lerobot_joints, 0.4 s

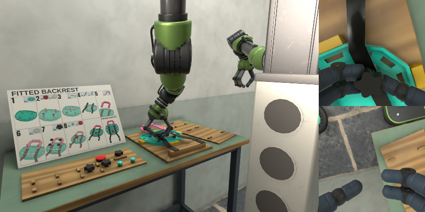R joints 30 -15 128 -37 -95 -120, 307 -426 251, 0 0 -100, 15 99 0, 23, tips 0 -20 129, 12 20 131, -12 20 131. L joints -40 10 66 -38 -87 -72, 438 11 39, -1 0 -100, 46 89 -1, 15, tips 0 16 127, 12 -17 129, -12 -16 129. Torso joints 825. Base. Camera -286 511 355, 80 -56 -19, -57 -82 0
{"right_j1.pos": 29.6, "right_j2.pos": -14.8, "right_j3.pos": 128.1, "right_j4.pos": -37.2, "right_j5.pos": -94.9, "right_j6.pos": -120.4, "right_grip.pos": 19, "right_thumb_x.pos": 0.0, "right_thumb_y.pos": -20.4, "right_thumb_z.pos": 129.1, "right_index_x.pos": 11.5, "right_index_y.pos": 20.1, "right_index_z.pos": 130.9, "right_middle_x.pos": -11.5, "right_middle_y.pos": 20.1, "right_middle_z.pos": 130.8, "left_j1.pos": -39.7, "left_j2.pos": 10.0, "left_j3.pos": 65.7, "left_j4.pos": -38.3, "left_j5.pos": -87.0, "left_j6.pos": -71.9, "left_grip.pos": 12, "left_thumb_x.pos": 0.0, "left_thumb_y.pos": 16.0, "left_thumb_z.pos": 126.8, "left_index_x.pos": 11.5, "left_index_y.pos": -16.7, "left_index_z.pos": 129.2, "left_middle_x.pos": -11.5, "left_middle_y.pos": -16.3, "left_middle_z.pos": 129.3, "t1.pos": 824.6, "forward.pos": 0.0, "left.pos": 0.0, "turn_left.pos": 0.0}

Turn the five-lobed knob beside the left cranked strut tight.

{"right_j1.pos": 29.6, "right_j2.pos": -14.8, "right_j3.pos": 128.0, "right_j4.pos": -37.2, "right_j5.pos": -94.9, "right_j6.pos": -120.4, "right_grip.pos": 18, "right_thumb_x.pos": 0.0, "right_thumb_y.pos": -20.3, "right_thumb_z.pos": 129.0, "right_index_x.pos": 11.5, "right_index_y.pos": 19.4, "right_index_z.pos": 130.9, "right_middle_x.pos": -11.5, "right_middle_y.pos": 19.4, "right_middle_z.pos": 130.8, "left_j1.pos": -38.2, "left_j2.pos": 0.3, "left_j3.pos": 77.5, "left_j4.pos": -36.9, "left_j5.pos": -56.0, "left_j6.pos": -113.8, "left_grip.pos": 1, "left_thumb_x.pos": 0.0, "left_thumb_y.pos": 2.0, "left_thumb_z.pos": 118.2, "left_index_x.pos": 11.5, "left_index_y.pos": -4.4, "left_index_z.pos": 123.1, "left_middle_x.pos": -11.5, "left_middle_y.pos": -4.3, "left_middle_z.pos": 123.3, "t1.pos": 824.6, "forward.pos": 0.0, "left.pos": 0.1, "turn_left.pos": 0.0}
